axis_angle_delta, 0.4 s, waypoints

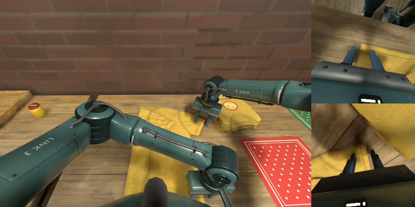R 549 -218 834, 1 0 -100, -51 -86 -1, 43. L 250 -143 834, 0 0 -100, 0 100 0, 44. Base. Head 0 42. Camera 112 0 1343, 74 0 -67, 0 -100 0

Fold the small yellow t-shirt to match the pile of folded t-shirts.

right position: 0.1 0.2 -0.6; rotation: -0.71 0.71 0.00 0.7; gripper: 3.4
left position: 0.0 0.3 -0.2; rotation: 0.00 1.00 0.00 0.5; gripper: 3.5
base: 0.0 0.0 0.0
head: 0.0 0.2
